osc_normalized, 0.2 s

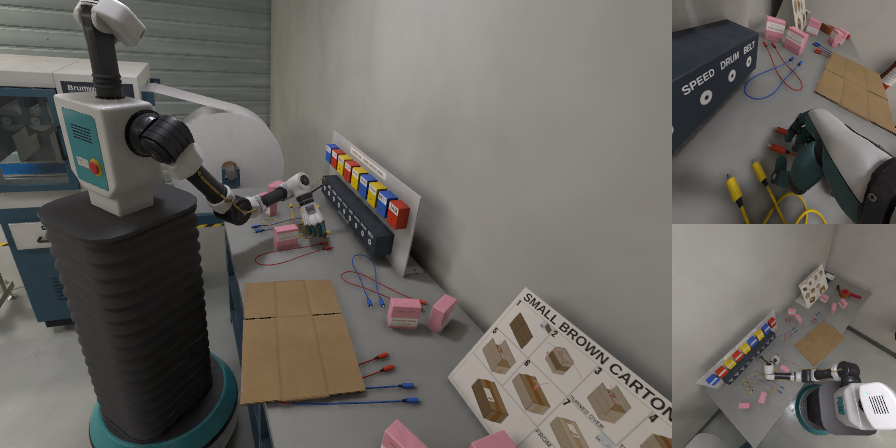R 501 -395 36, 25 -22 -94, -67 -74 -1, 13, tips 17 27 107, 18 67 108, 6 43 74, -10 40 66, -21 39 60. Base. Camera -609 -1000 764, 79 39 -47, 49 -87 9

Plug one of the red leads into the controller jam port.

[-0.016, -0.003, -0.032, -0.013, 0.015, -0.077, 0.72, 0.000, 0.000, 0.000, 0.000, 0.000, 0.000, 0.000, 0.000, 0.000, 0.000, 0.000, 0.000, 0.000, 0.000, 0.000, 0.000, 0.000, 0.000]
